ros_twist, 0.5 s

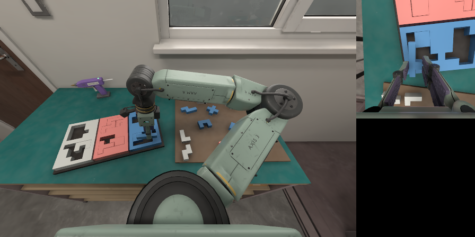R 517 126 88, -1 11 -99, 99 17 1, 31. Base. Head 0 50. Camera 233 0 517, 64 0 -77, 0 -100 0

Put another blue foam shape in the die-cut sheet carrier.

twist: {linear: {x: -0.012, y: 0.039, z: -0.013}, angular: {x: 0.01, y: 0.00, z: 0.17}}
gripper: {position: 0.031}
cmd_vel: {linear: {x: 0.000, y: 0.000}, angular: {z: 0.000}}
head: {pan: 0.00, tilt: 0.00}
